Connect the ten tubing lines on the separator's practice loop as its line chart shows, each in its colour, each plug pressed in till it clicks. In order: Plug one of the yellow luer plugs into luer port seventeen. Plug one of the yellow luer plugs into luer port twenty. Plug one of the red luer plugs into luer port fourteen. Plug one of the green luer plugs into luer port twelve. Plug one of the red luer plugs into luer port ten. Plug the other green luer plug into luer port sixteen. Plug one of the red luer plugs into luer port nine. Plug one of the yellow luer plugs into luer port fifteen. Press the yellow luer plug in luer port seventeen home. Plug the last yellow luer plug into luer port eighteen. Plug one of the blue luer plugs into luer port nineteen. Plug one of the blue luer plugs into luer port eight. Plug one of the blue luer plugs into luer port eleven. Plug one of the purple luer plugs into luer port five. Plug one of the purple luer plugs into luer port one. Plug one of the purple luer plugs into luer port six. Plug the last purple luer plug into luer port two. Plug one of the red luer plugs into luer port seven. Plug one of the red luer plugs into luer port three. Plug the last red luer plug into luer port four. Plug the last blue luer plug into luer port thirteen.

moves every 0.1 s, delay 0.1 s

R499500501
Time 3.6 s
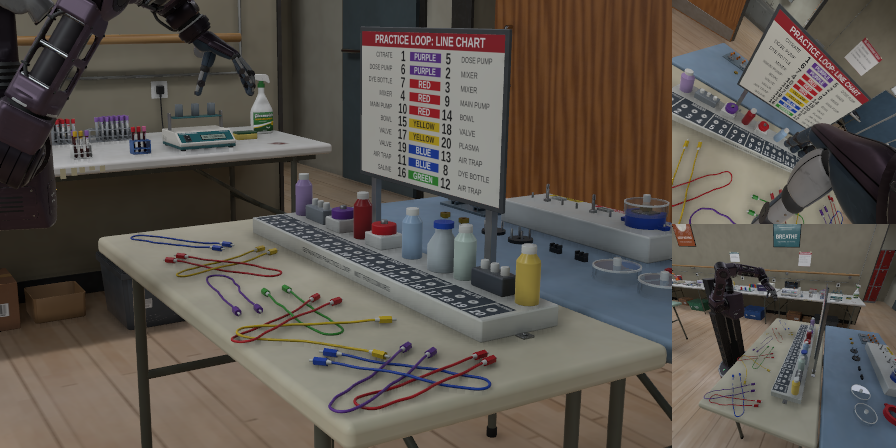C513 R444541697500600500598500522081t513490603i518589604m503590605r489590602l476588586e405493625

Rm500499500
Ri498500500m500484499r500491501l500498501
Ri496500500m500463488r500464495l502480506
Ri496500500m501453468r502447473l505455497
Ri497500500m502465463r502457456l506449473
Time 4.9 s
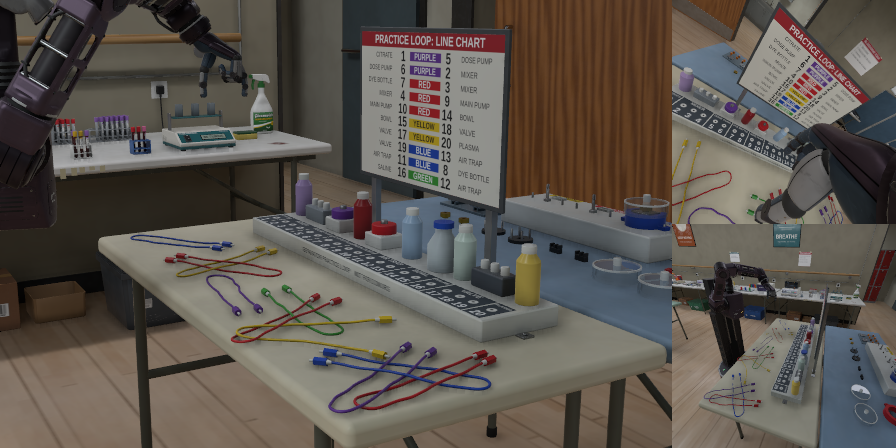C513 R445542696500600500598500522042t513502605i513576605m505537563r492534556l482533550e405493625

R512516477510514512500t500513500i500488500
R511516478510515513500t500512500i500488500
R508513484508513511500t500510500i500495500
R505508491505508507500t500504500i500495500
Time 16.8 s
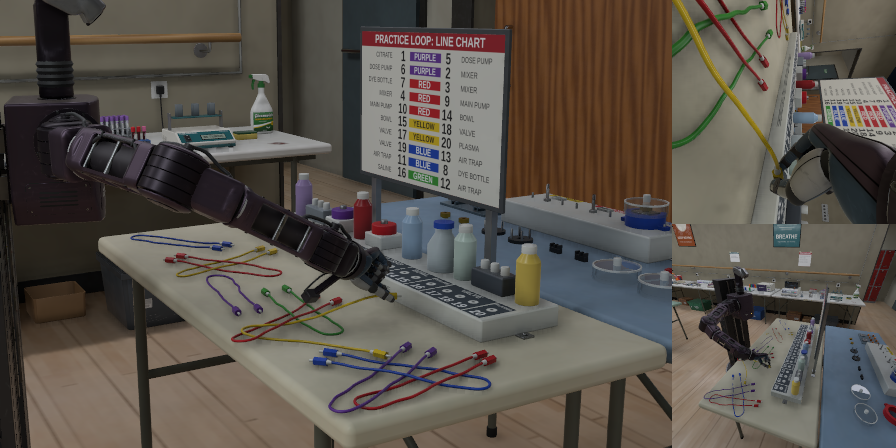C513 R522621627570570516496481598003t511527604i514546605m505538553r492534548l482534544e440561575

R513480506518525510500t502510497
R513485505519525511500
R512489505519524511500r499501500l500501500
R512493504519523511500
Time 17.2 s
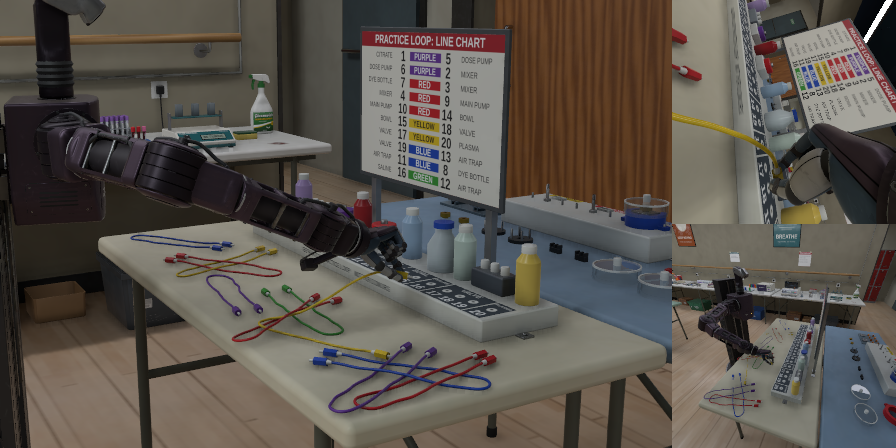C513 R527613629563577511533461586003t511527604i514546605m505538553r492535547l482534543e440561575

R512495504520522511500t502511497
R512497504521522511500t502509498
R512498504521522512500t503511497i502489496
R511498504521522512500t502509498i501491497
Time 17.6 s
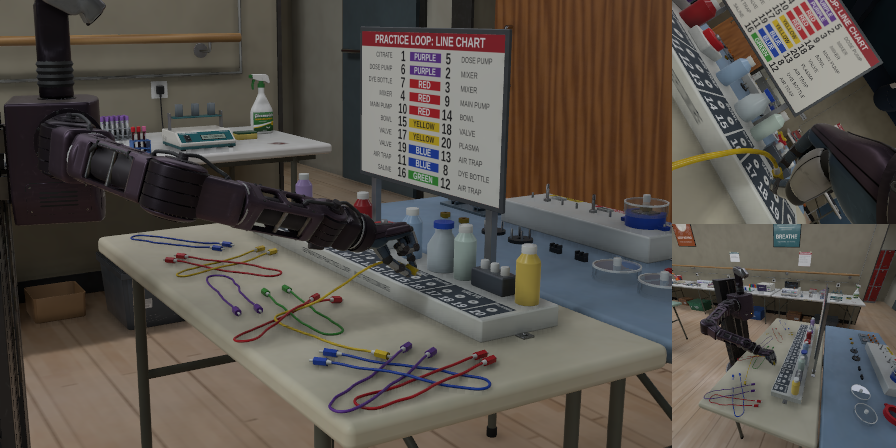C513 R532611631554583514564449558003t511527604i514546605m505538553r491536547l482535543e440567576

R511497504522521512500t502510497i501492497
R511498503522521511500t502511497i501491497
R511497502522521512500t503510497i502492497
R510497503522521512500
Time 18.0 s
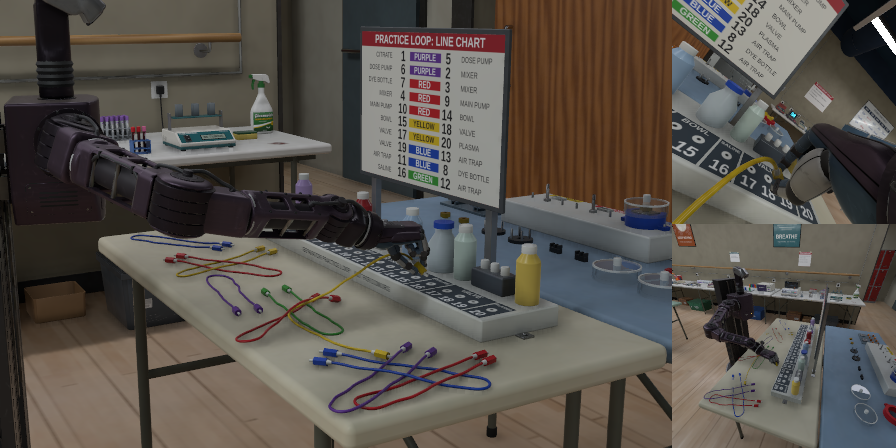C513 R536611632545586525584450521003t510527604i514546605m505538553r491536547l482535543e442574579

R510496503522520512500i501492497
R510497503522520512500
R511498504522520513500
R511502504522520514500
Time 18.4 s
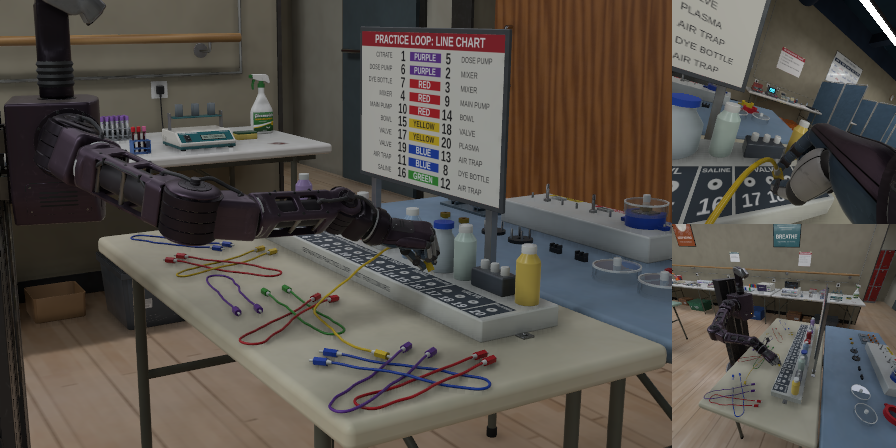C513 R540610634539583540592465483003t510527604i514546605m505538553r491536547l482535543e445577583

R512505505520518513500
R512511505516514510500e510505518
R511514506510510506500e509504517
R507512505505506503500
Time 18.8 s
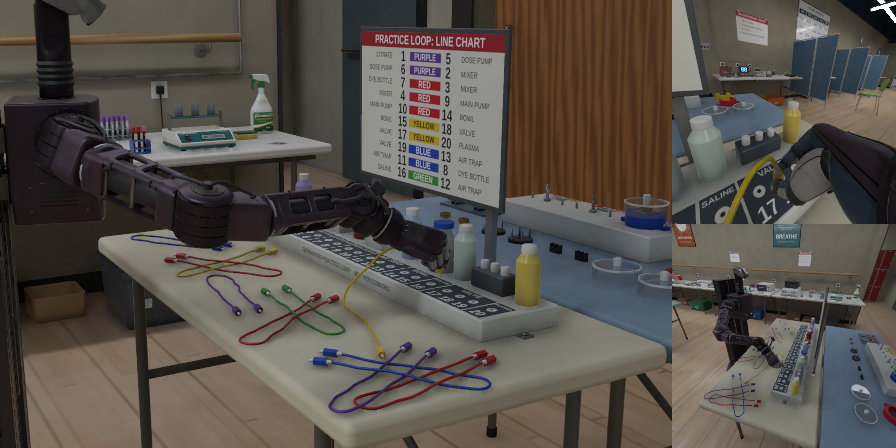C513 R545612636536577553588490454003t510527604i514546605m505538553r491536547l482535543e449579590

R503507503
R500503501
hold
hold
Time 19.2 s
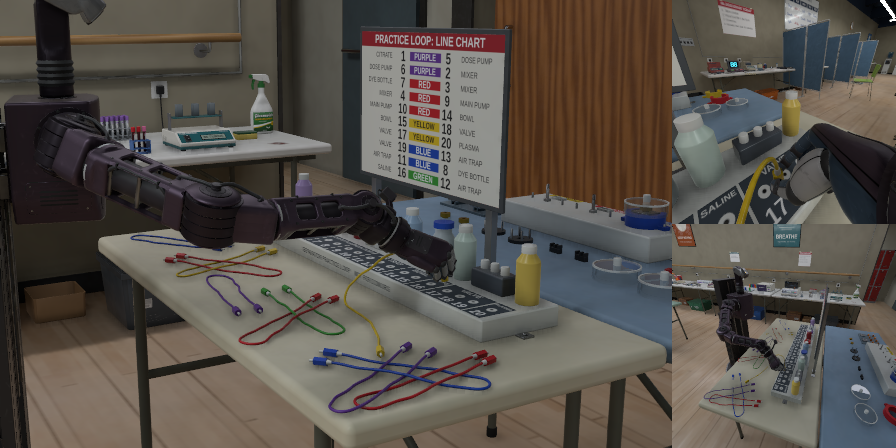C513 R547616637537575554586495449003t510527604i514546605m505538553r491536547l482535543e451580594

hold
hold
hold
hold
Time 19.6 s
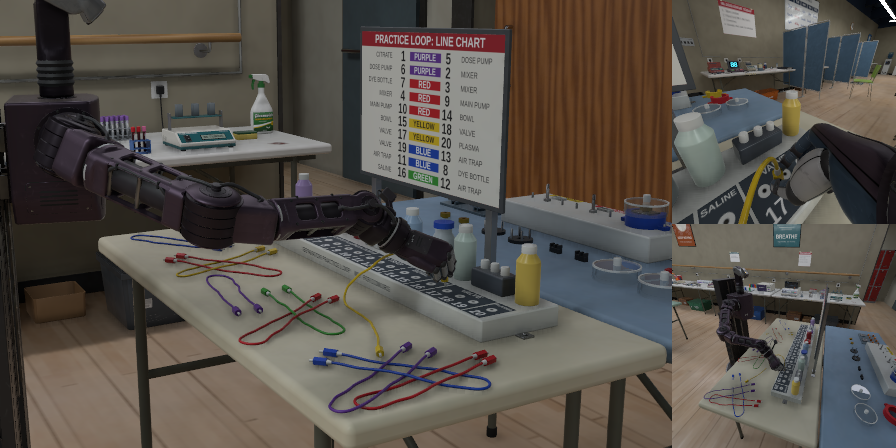C513 R547616637537576554586495449003t510527604i514546605m505538553r491536547l482535543e451580594

hold
hold
hold
hold
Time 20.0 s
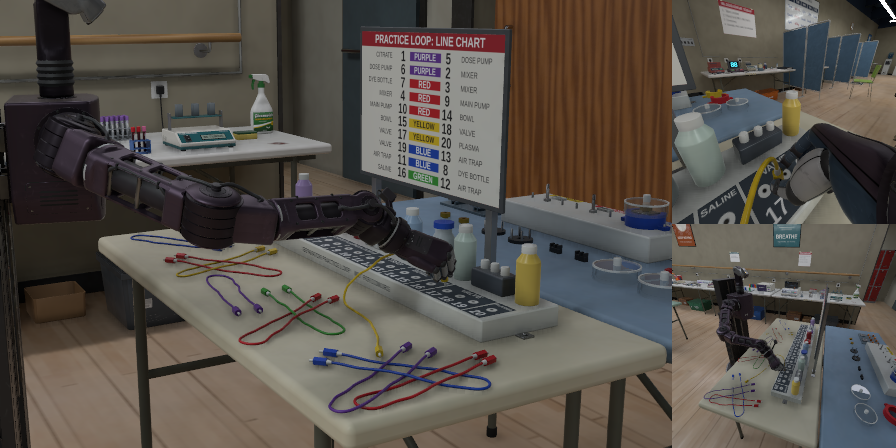C513 R547616637537576554586495449003t510527604i514546605m505538553r491536547l482535543e451580594

hold
hold
hold
hold
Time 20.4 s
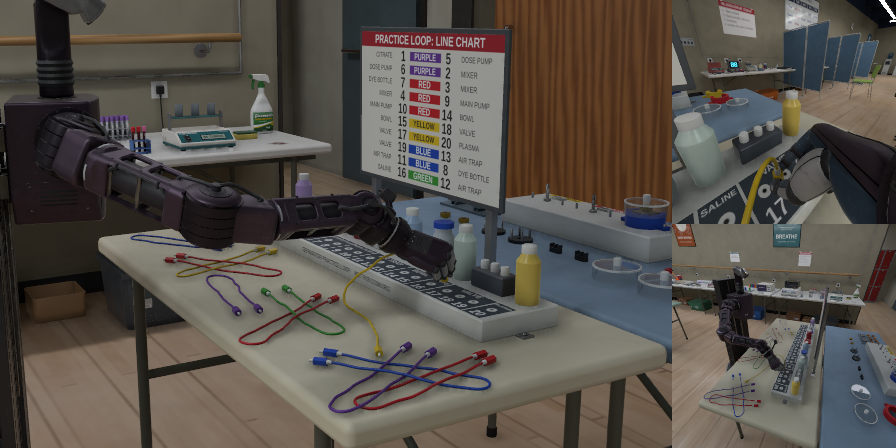C513 R547616637537576554586495449003t510527604i514546605m505538553r491536547l482535543e451580594

hold
hold
hold
hold
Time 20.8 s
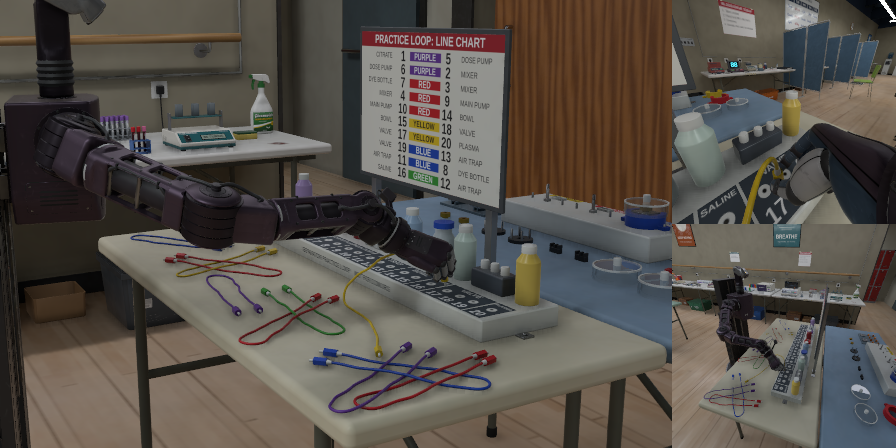C513 R547616637537576554586495449003t510527604i514546605m505538553r491536547l482535543e451580594

hold
hold
hold
R501500503501500501500t503513496i502489496
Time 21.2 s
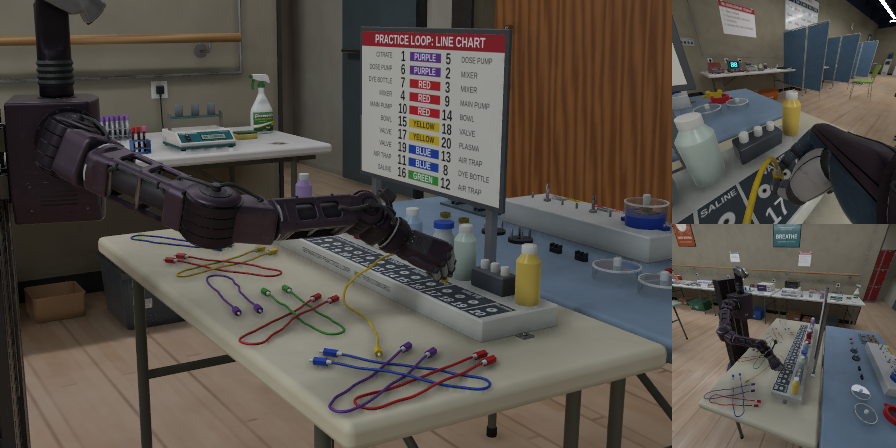C513 R547616637537576554586495449003t510527604i514546605m505538553r491536547l482535543e451580594

R502501506502500502500t503514495i502489495
R503503510503500504500i502488495
R504504511503500505500
R503505509502500505500
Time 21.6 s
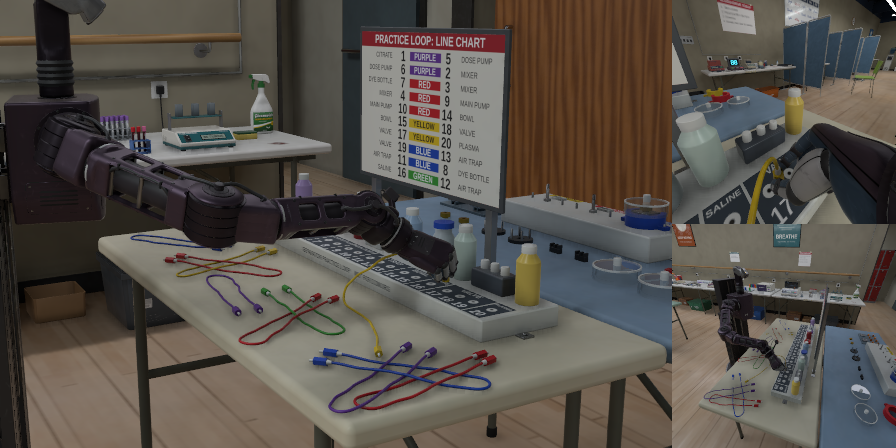C513 R548617639535575556586498449002t510528604i514546605m505538553r491536547l482535543e452580596

R501505506501500503500
R500504503
R499503502
R499503501
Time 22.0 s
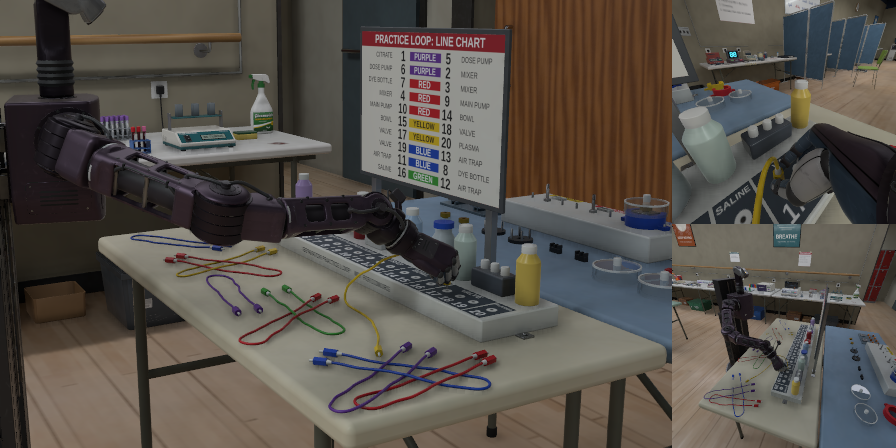C513 R549619642531576558586504449002t510528604i514546605m505538553r491536547l482535543e454581600

R499503500
R499504500
R499505500
R498505501t504516495i503485494
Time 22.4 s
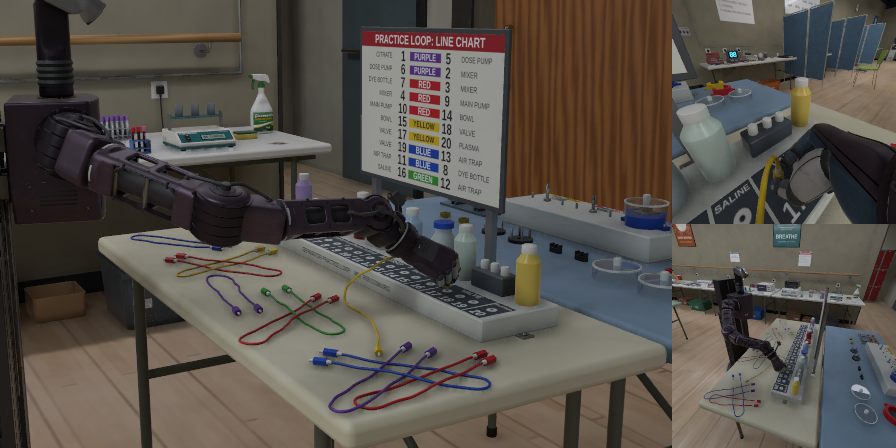C513 R549620642531575558586503449002t510527604i514546605m505538553r491536547l482535543e454581600

R498506501t504519493i503483492
R499506502t504522491i503480490
R501506502t504524490i501478488
R501507500t505527488i503476486
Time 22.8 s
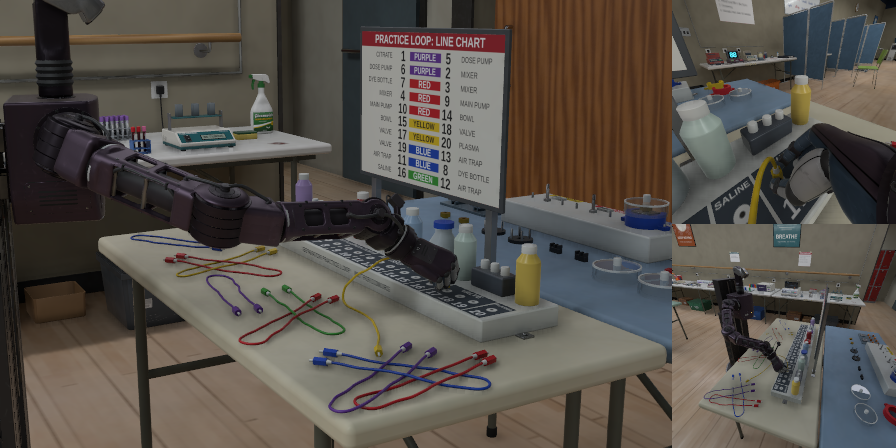C513 R549621642531575558586503449001t511528604i516545605m505538553r491536547l482535543e453582600

R500507499t506528487i505475486
R499508498
R498508499
R498508501
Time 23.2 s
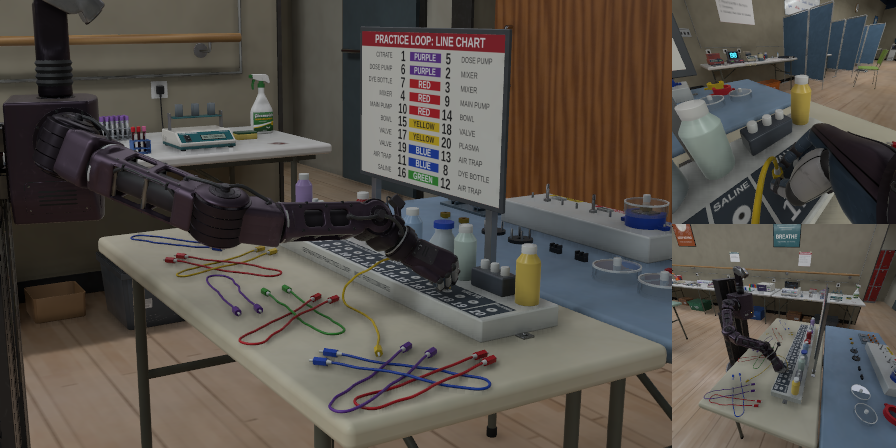C513 R549622642532575558586503449001t511527604i514545605m505538553r491536547l482535543e454582600

R498509502
R499509502
R500509501
hold
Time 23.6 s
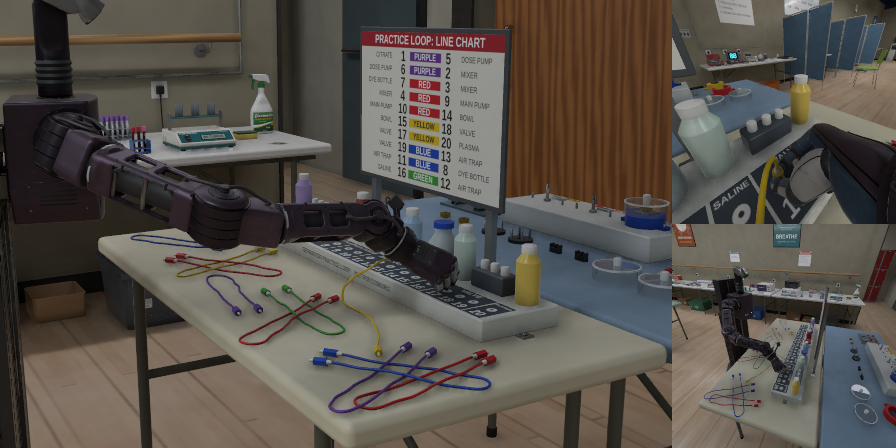C513 R549622642532575558586503449001t511528604i514545605m505538553r491536547l482535543e453582600

hold
R500507501499500502500t505529486i505474485
R500504501t505530485i505473484
R501503501499500504500
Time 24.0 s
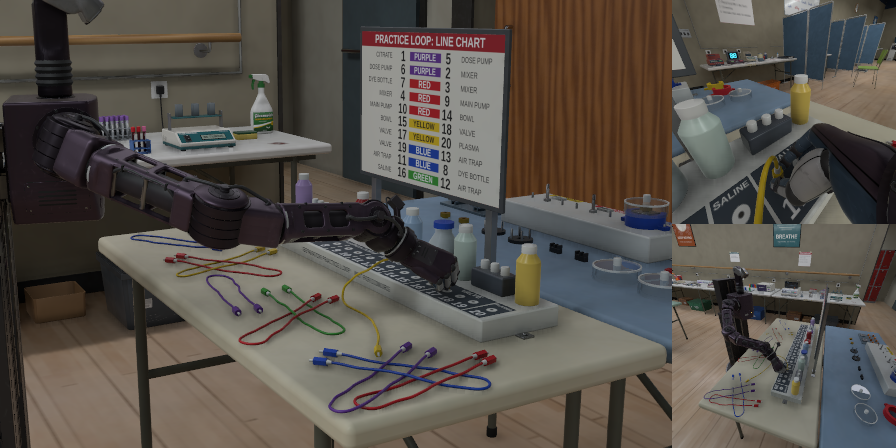C513 R549622642532575558586503449001t511528604i514545605m505538553r491536547l482535543e453582600

R501503501499500505500t506530485
R501503501498500505500
R500504501498500505500
R500505501499500504500
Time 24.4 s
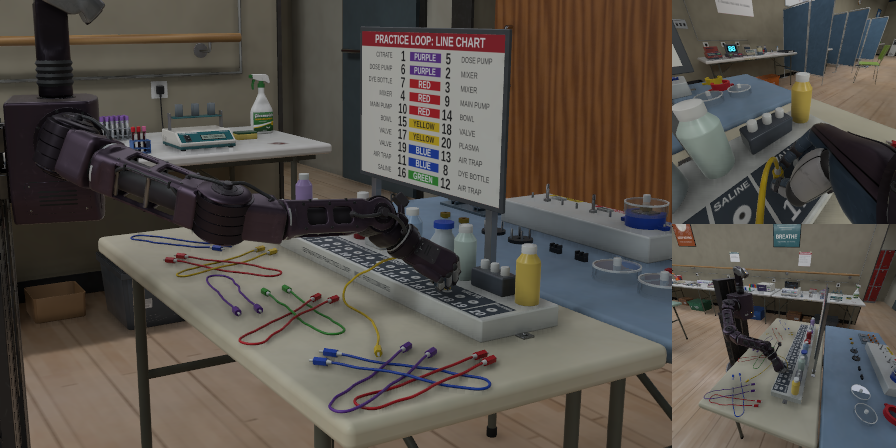C513 R549622642528577558586507449001t510528604i514545605m505538553r491536547l482535543e455581602

R500507501499500503500
R500508501
R500510500
hold
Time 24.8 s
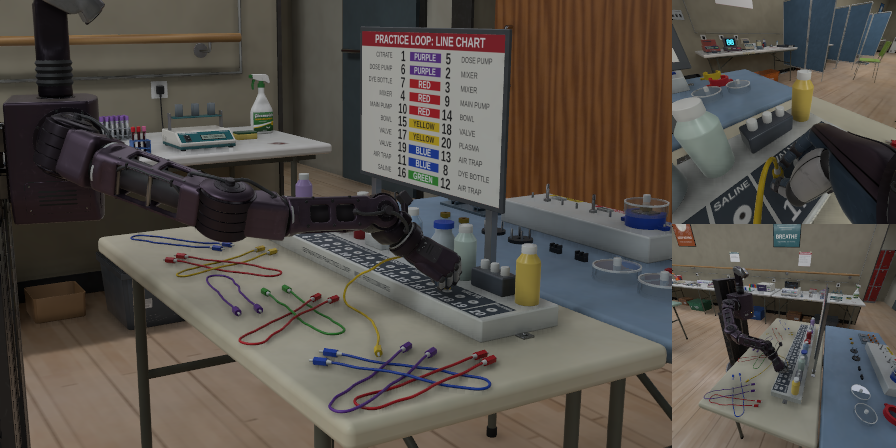C513 R549622642525578557586510449001t510528604i514545605m505538553r491536547l482535543e456580604

R499510500
hold
hold
hold
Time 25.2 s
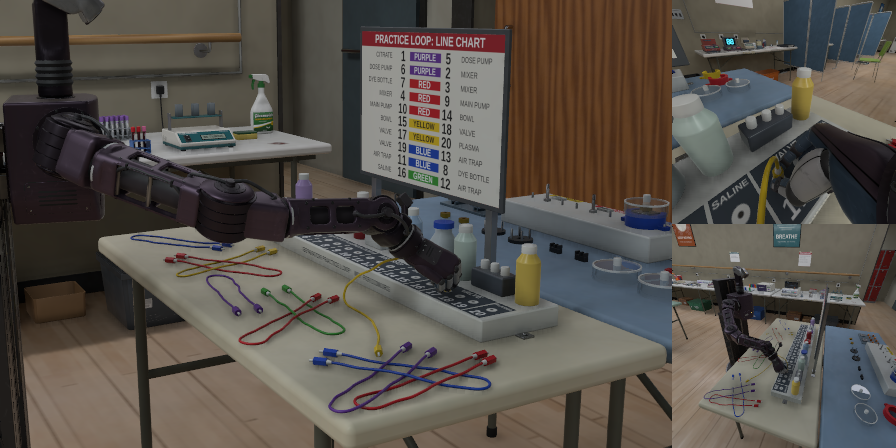C513 R549623642525578557586510449001t510528604i514545605m505538553r491536547l482535543e455581604

R500503501t503516494i502485493
R499500501t500499500i500499500
Rt500498500i499502500
R499499501t500496500i499504500
R498495499t501493500i499510500m500499502r500500501l500500501
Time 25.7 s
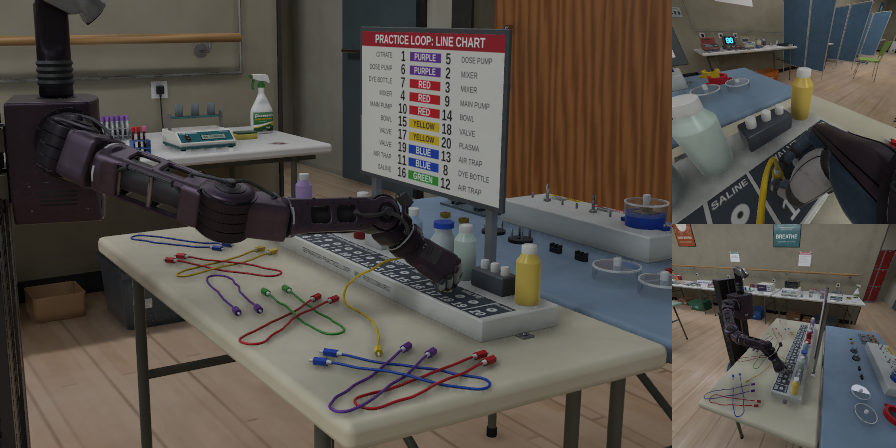C513 R549623642525579557585510449004t510526604i515547606m505538553r491536547l482535543e455581604

R496488495t502493500i498511499m500499504r500499504l500498504
R492476486t502497501i498508500m500500505r500499503l500499503
R488467478499500500500t501501501i499503500m500500505r500499505l501498504e491483472
R484463474495499501500m500500502r500499504l500500502
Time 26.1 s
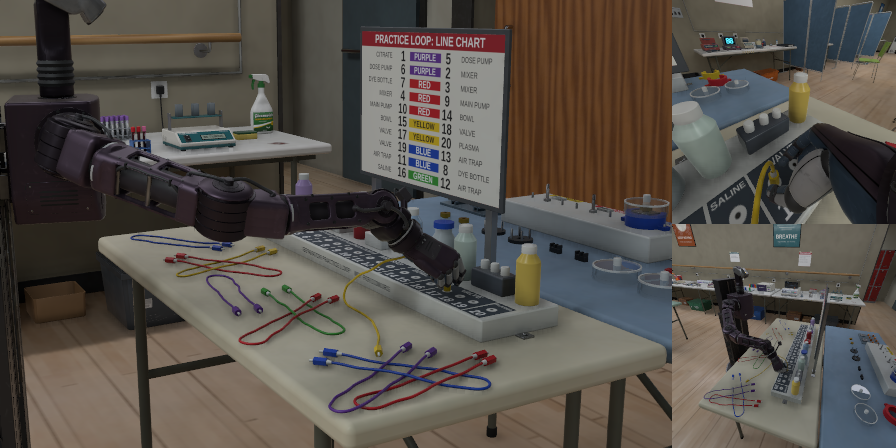C513 R548619639525579556585510449015t512519604i513557605m505537557r491535550l481534546e454579600

R483467476491497502500i500499500m500500502r500499504
R487479484491497502500m500500502r500500502l500500501
R492490492493498501500
R496497498m500500502r500500501
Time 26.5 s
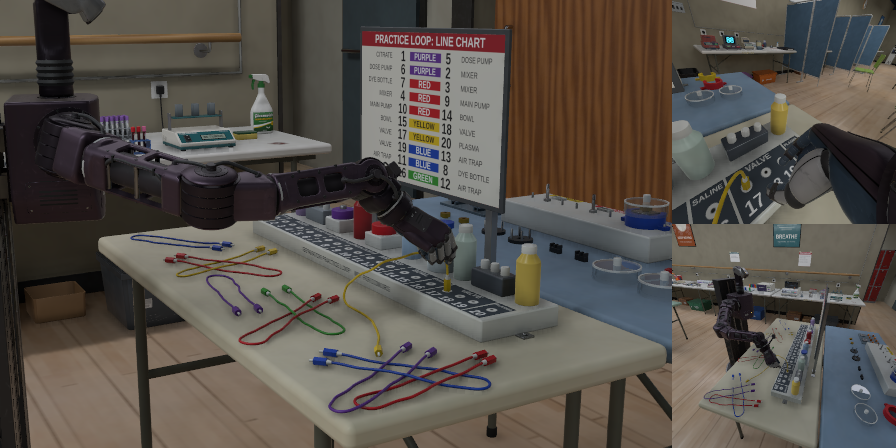C513 R543607630522584550586507450014t512521605i513558605m505537560r491534555l481534548e451572590

R498499499l501500501
Rm500500502
Rm500500501
R499499501
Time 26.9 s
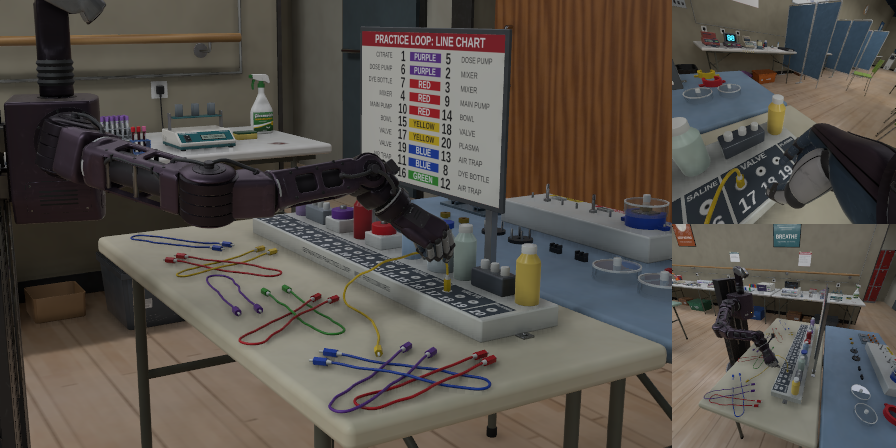C513 R542606629522585547587506450013t512521605i513558605m505537562r491534556l482533549e451571590

R499497501l500499501
R499492501e500492500
R499484501e500483500
R499476501e500476500
R498472501e500474500
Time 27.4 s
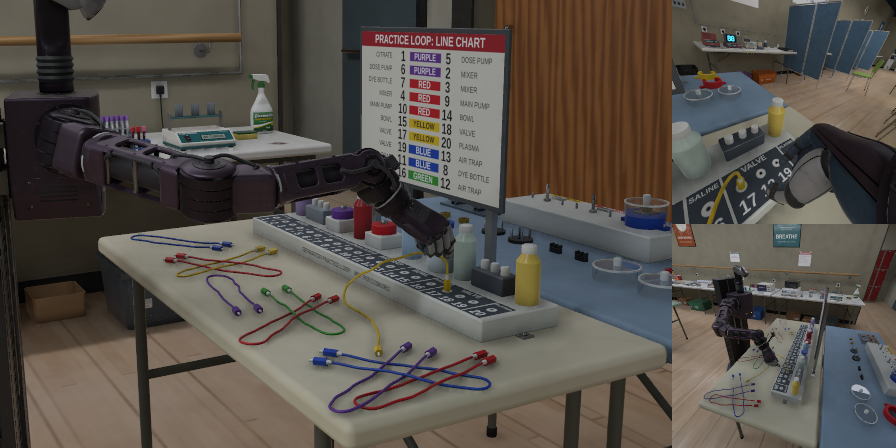C513 R542603629521585547587506451013t512521605i513558605m505537562r491534556l482532550e451568590

R499467500e500472500
R499469500e500473500
R499472500e500474500
R499474501e500475500
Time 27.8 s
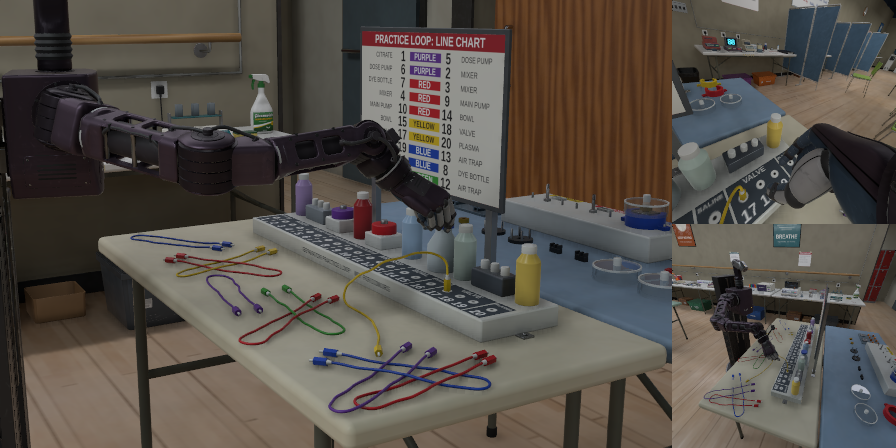C513 R542591629522585547587505451013t512521605i513558605m505537562r491534556l482532550e451557590

R499475501e500475500
R499476501e500476500
R498479501e500478500
R498485501e500482500
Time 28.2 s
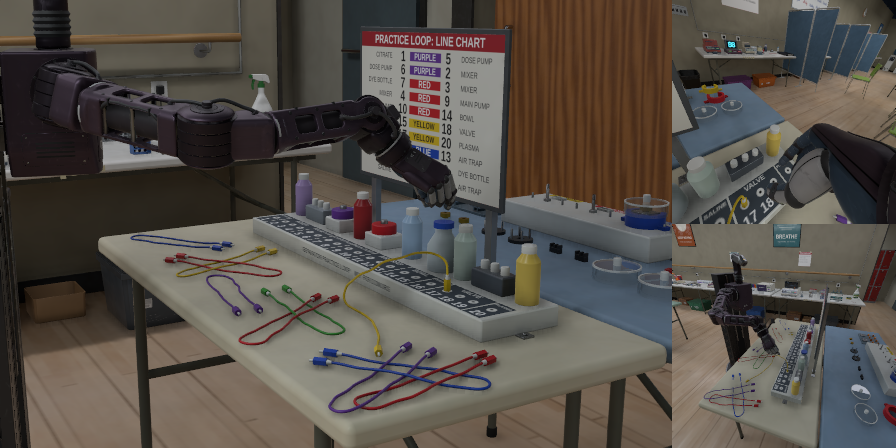C513 R542582629522585547587506450013t512521605i513558605m505537562r491534556l482532550e451548590

hold
hold
hold
hold
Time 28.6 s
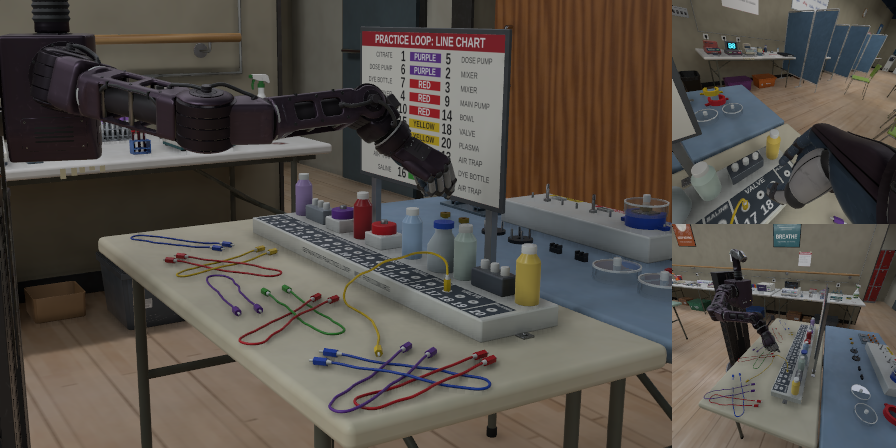C513 R542579629521585547587506450013t512521605i513558605m505537562r491534556l482532550e451543590

hold
R496499497
R492503492498499501500
R485511485491497504500
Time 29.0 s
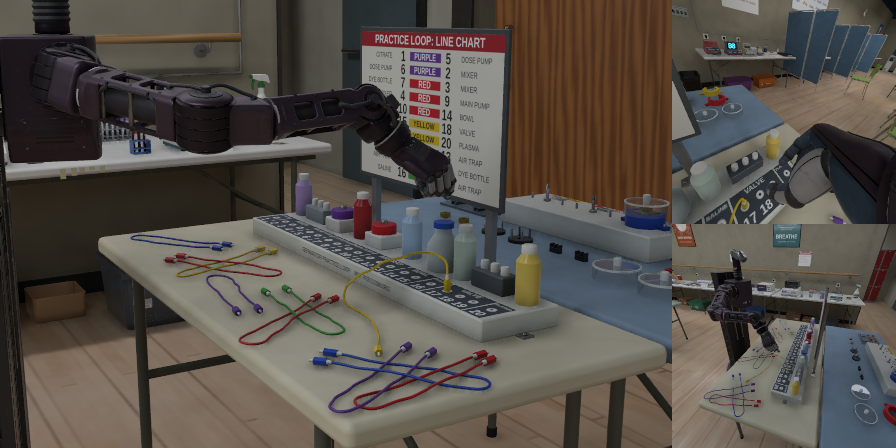C513 R541579628521586547587505451013t512521605i513558605m505537562r491534556l482532550e450543589

R481520482484494506500
R480525481477492508500
R481527483474491509500
R482527484472490509500
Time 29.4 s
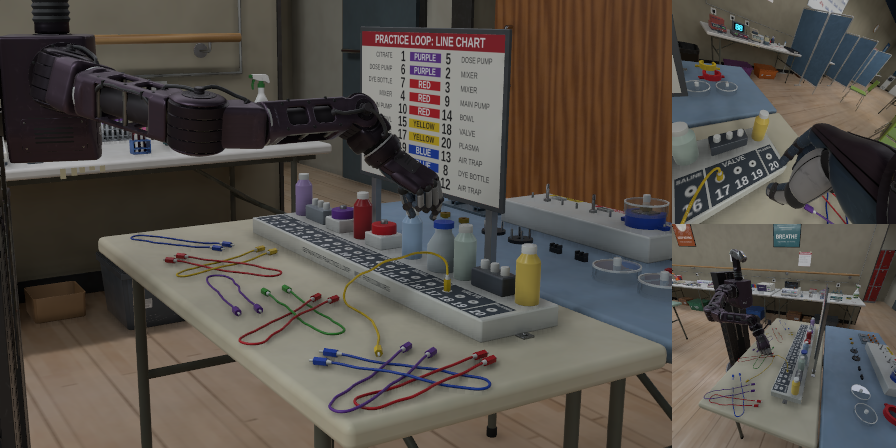C513 R534587620511596527590502457013t512521605i513558605m505537562r491534556l482532550e448543586

R482527485472490508500
R481528485471490506500
R481527485471491505500
R481528485471491504500
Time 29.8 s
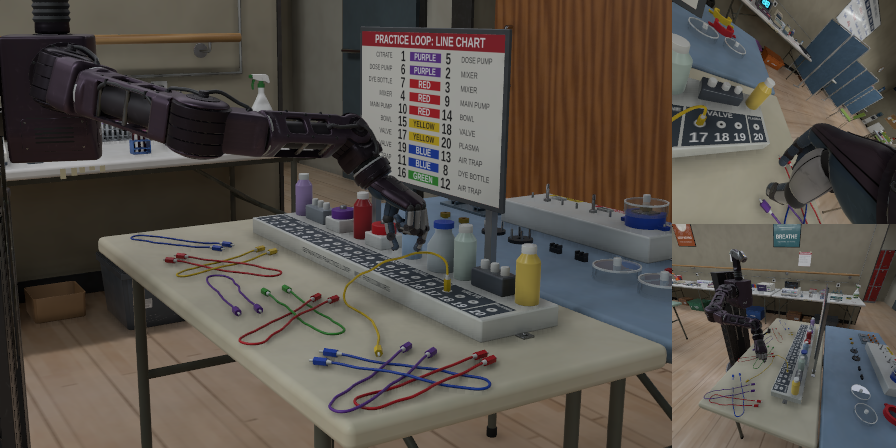C513 R527599612500599489595497470013t512521605i513558605m505537562r491534556l482532550e448545586

R481528486471491503500e502506504
R482528486471491502500e501508504
R482527486471491501500
R482530485472491501500
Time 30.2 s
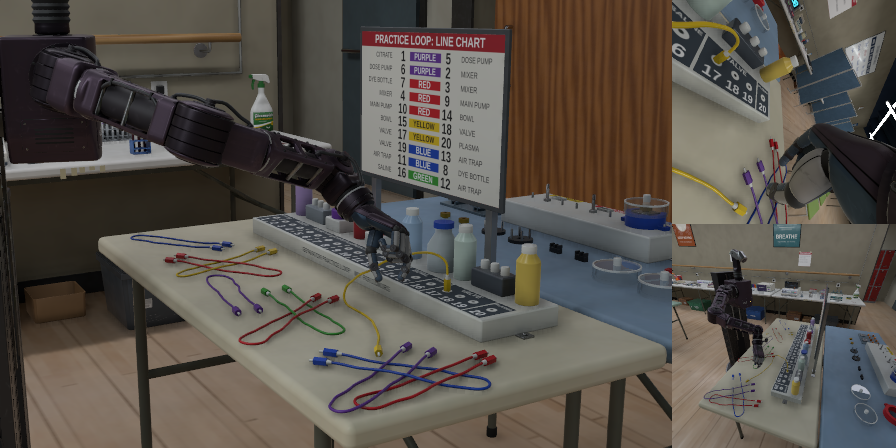C513 R520609605500587452598491484013t512521605i513558605m505537562r491534556l482532550e448548588

R484533486474491500500
R489533488480494499500
R493530491487496499500
R496520494494498499500
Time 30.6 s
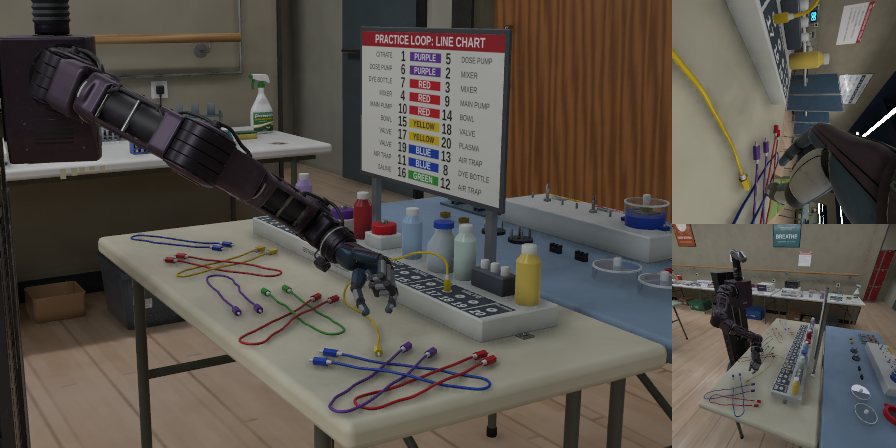C513 R515622599507568427599488498013t512521605i513558605m505537562r491534556l482532550e448555591

R498510497
R499503499
hold
R499499501
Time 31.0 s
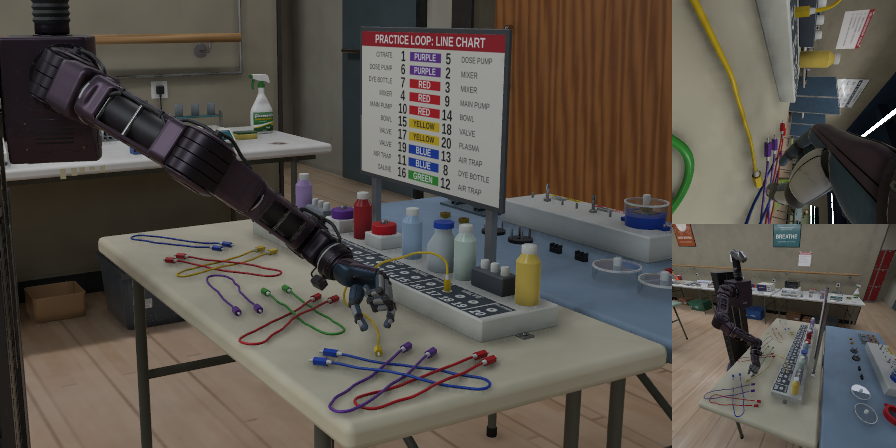C513 R515626597508566425599487500013t512521605i513558605m505537562r491534556l482532550e448559593

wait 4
R500501497
R501504492499500500500
R501509487
R502512485499501500500
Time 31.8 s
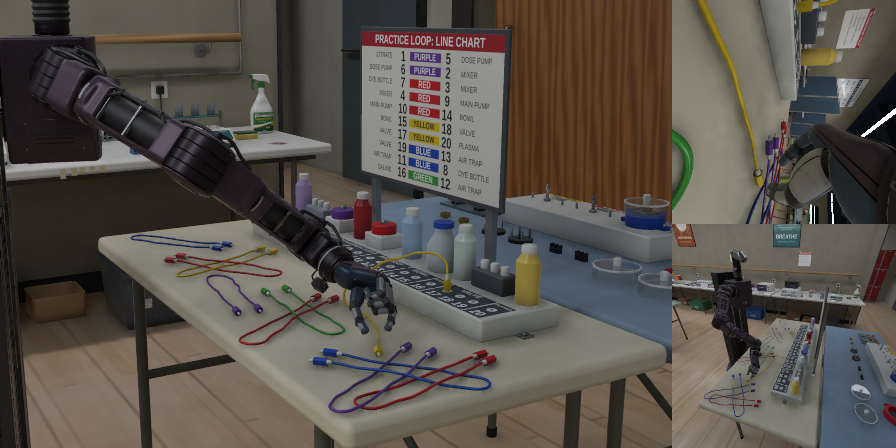C513 R515627595508565425599487499013t512521605i513558605m505537562r491534556l482532550e447559592

R501516489499501500500
R500517495
R499514500
R499508500e502503506
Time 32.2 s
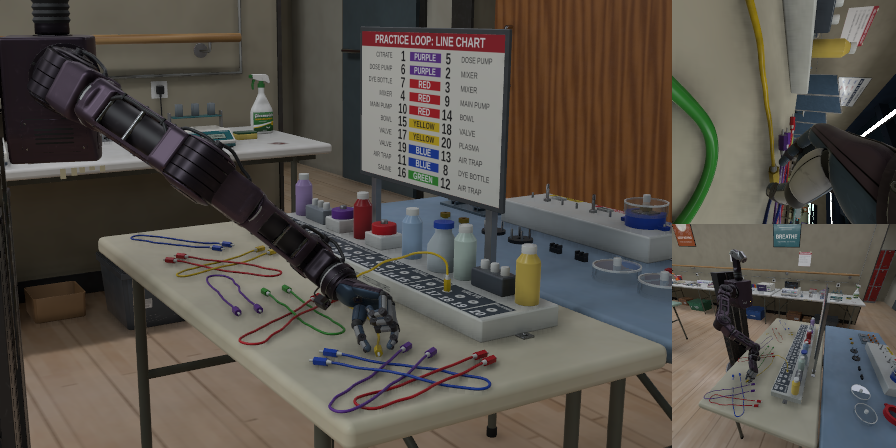C513 R516633591507565424599488499013t511521605i513558605m505537562r491534556l482532550e447563594

Rt503499500
Rt505498500
Rt507498500
hold
R499502500500500500500t508499501
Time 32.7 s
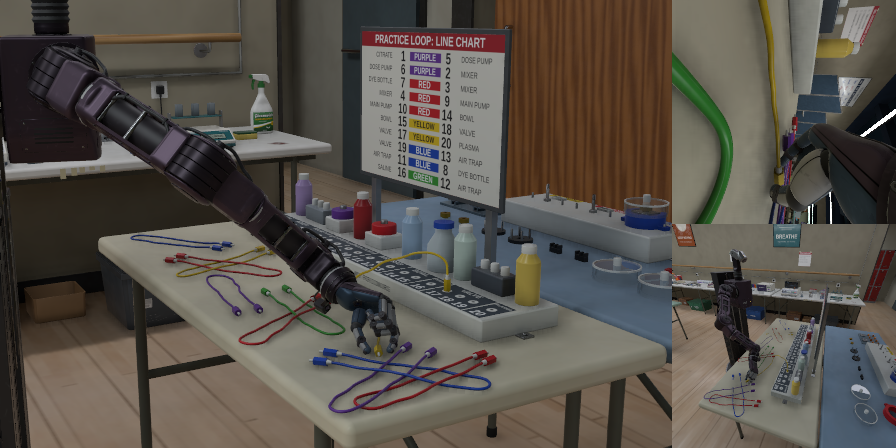C513 R516634591507564424599487499013t508522603i513558605m505537562r491534556l482532550e447563596

Rt506503501i500496500
Rt505503501
Rt504504501i500496500
Rt504505500i500496500
Rt505505500i500496500
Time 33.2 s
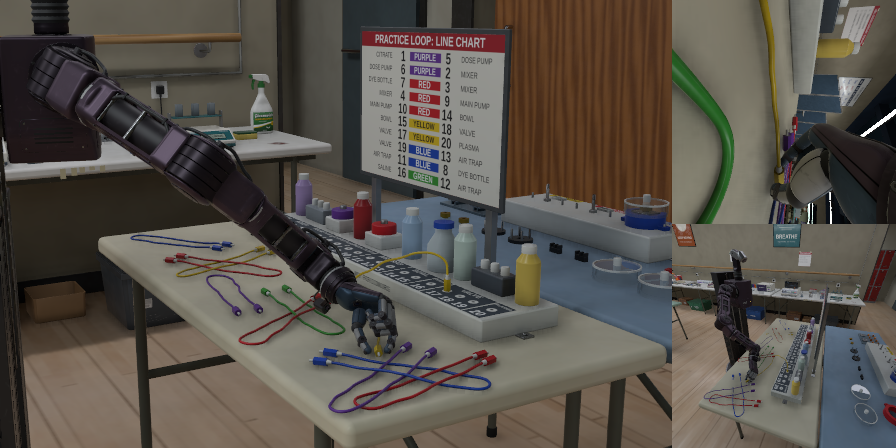C513 R516634591507564424599488499009t508524604i513554605m505537562r491534556l482532550e447563596

Rt505506500i500495500
Ri501494500
Rt505505500i501494500
Rt504502500i501495499
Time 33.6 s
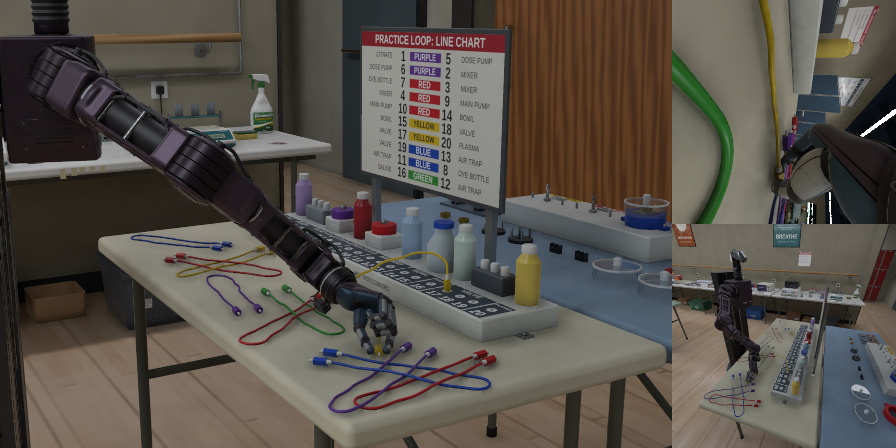C513 R516634591507564424599487499004t509528604i513551606m505537562r491534556l482532550e447563596

Rt505509497i502489496m500500499r500500499l500500499
Rt505517494i503482492m500500497r500500497l501500498
Rt505521492i504478490
Rt505519493m500500497l501501498
